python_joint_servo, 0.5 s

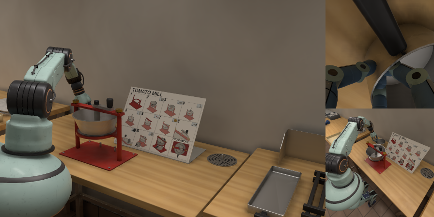R joints -35 64 47 -25 66 109, 573 324 58, 15 -27 -95, 43 -85 31, 0, tips 0 -13 146, 5 2 146, -5 3 146. Torso joints 259. Base. Camera -696 -895 616, 83 49 -27, 51 -86 3
arm.servo_j([-0.606, 1.117, 0.826, -0.440, 1.148, 1.904])
arm.gripper.move(0.000)
arm.move_thumb(0.000, -0.013, 0.146)
arm.move_index(0.005, 0.002, 0.146)
arm.move_middle(-0.005, 0.003, 0.146)
torso.move(0.259)
base.move(0.000, 0.000, 0.000)

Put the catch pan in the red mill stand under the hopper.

arm.servo_j([-0.610, 1.076, 0.839, -0.437, 1.174, 1.896])
arm.gripper.move(0.026)
arm.move_thumb(0.000, 0.012, 0.130)
arm.move_index(-0.024, -0.014, 0.119)
arm.move_middle(0.024, -0.014, 0.119)
